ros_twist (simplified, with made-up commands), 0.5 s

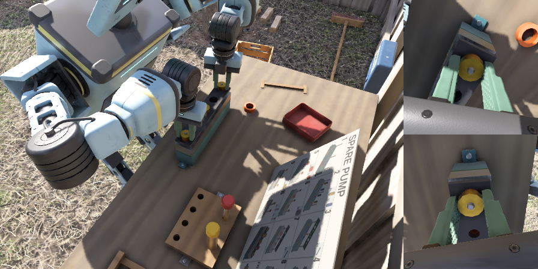R 396 -91 123, 0 0 -100, -97 -22 0, 29. L 377 148 124, 0 0 -100, 95 32 0, 27. Base. Camera 735 -527 784, -35 53 -77, 84 54 -1

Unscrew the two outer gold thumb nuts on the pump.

right_twist: {linear: {x: 0.001, y: 0.000, z: 0.003}, angular: {x: 0.00, y: 0.00, z: 2.08}}
right_gripper: {position: 0.001}
left_twist: {linear: {x: -0.001, y: -0.001, z: 0.002}, angular: {x: 0.01, y: -0.01, z: 2.08}}
left_gripper: {position: 0.000}
cmd_vel: {linear: {x: 0.000, y: 0.000}, angular: {z: 0.000}}
